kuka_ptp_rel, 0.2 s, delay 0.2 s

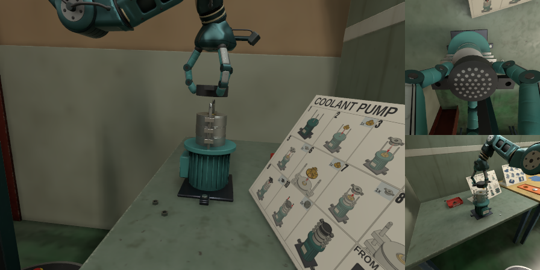R joints 6 35 81 33 -91 130, 595 4 268, 0 -1 -100, -61 -79 1, 73, tips 0 -44 152, 39 23 152, -39 23 152. Torso joints 806. Base. Camera 580 -582 287, -1 97 -23, 100 2 5

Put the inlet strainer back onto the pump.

PTP_REL {A1 -0.14, A2 -0.05, A3 -0.12, A4 -0.08, A5 0.20, A6 0.01}
GRIP(58.3)
